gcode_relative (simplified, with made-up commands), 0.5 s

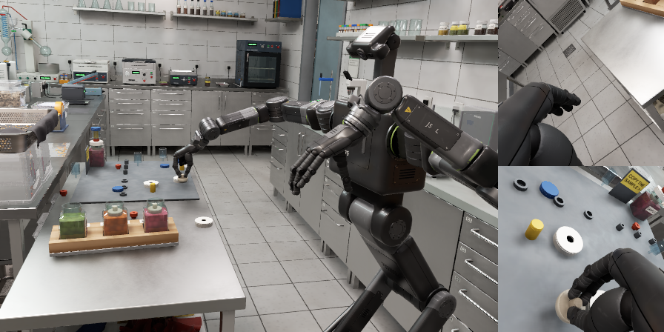R 451 -609 62, 0 0 -100, 81 -59 0, 6, tips 15 36 124, 24 57 125, 7 57 125, -10 42 56, -22 41 51. L 399 337 305, 0 0 -100, -97 25 0, 96, tips 15 12 123, 21 -106 124, 4 -106 125, -13 -107 122, -28 -104 102. Base. Camera 894 1095 585, -38 -89 -26, -92 38 5

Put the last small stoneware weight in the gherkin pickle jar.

T1 G91 G1 X2.7 Y0.4 Z20.6 A0.0 B0.0 C0.0 S0.0
T2 G91 G1 X-0.3 Y0.1 Z0.1
